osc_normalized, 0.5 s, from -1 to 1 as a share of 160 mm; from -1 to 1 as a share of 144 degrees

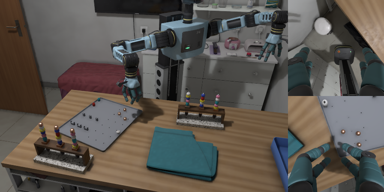R 308 -598 983, 7 -4 -100, -98 -17 -6, 24, tips 19 -20 131, 19 20 131, -19 20 131, -19 -21 131. L 561 184 1140, 0 0 -100, 0 -100 0, 112, tips 19 66 131, 19 -66 131, -19 -66 131, -19 66 131. Base. Camera 1245 -1132 1657, -72 47 -52, 55 84 0

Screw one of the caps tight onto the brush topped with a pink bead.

[-0.030, -0.044, -0.410, 0.013, 0.017, -0.038, 0.57, 0.000, 0.000, 0.000, 0.000, 0.000, 0.000, 0.000, 0.000, 0.000, 0.000, 0.000, 0.000, 0.000, 0.000, 0.000, 0.000, 0.000, 0.000, -1.00, 0.000, 0.000, 0.000, 0.000, 0.000, 0.000, 0.000, 0.000, 0.000, 0.000, 0.000, 0.000, 0.000, 0.000, 0.000]
